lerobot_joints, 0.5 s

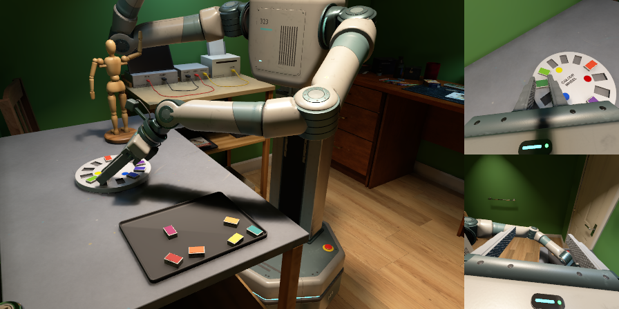R joints 69 49 -11 137 -72 67 25, 410 -117 530, 28 93 -22, 95 -31 -10, 128. L joints 69 17 -84 83 -127 41 24, 753 -114 41, 47 -57 -67, -77 -63 0, 31. Torso joints 695. Base. Camera 1177 674 495, -70 -58 -42, -64 77 1
{"right_j1.pos": 69.1, "right_j2.pos": 48.9, "right_j3.pos": -10.9, "right_j4.pos": 137.3, "right_j5.pos": -72.2, "right_j6.pos": 66.8, "right_j7.pos": 24.6, "right_grip.pos": 100, "left_j1.pos": 69.4, "left_j2.pos": 16.5, "left_j3.pos": -84.5, "left_j4.pos": 83.1, "left_j5.pos": -127.0, "left_j6.pos": 41.5, "left_j7.pos": 23.6, "left_grip.pos": 24, "t1.pos": 695.1, "forward.pos": 0.0, "left.pos": 0.0, "turn_left.pos": 0.0}

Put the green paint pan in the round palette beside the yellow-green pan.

{"right_j1.pos": 69.1, "right_j2.pos": 48.9, "right_j3.pos": -10.9, "right_j4.pos": 137.3, "right_j5.pos": -72.2, "right_j6.pos": 66.8, "right_j7.pos": 24.6, "right_grip.pos": 100, "left_j1.pos": 68.7, "left_j2.pos": 16.3, "left_j3.pos": -84.6, "left_j4.pos": 82.5, "left_j5.pos": -127.4, "left_j6.pos": 40.9, "left_j7.pos": 23.3, "left_grip.pos": 19, "t1.pos": 695.1, "forward.pos": 0.0, "left.pos": 0.0, "turn_left.pos": 0.0}
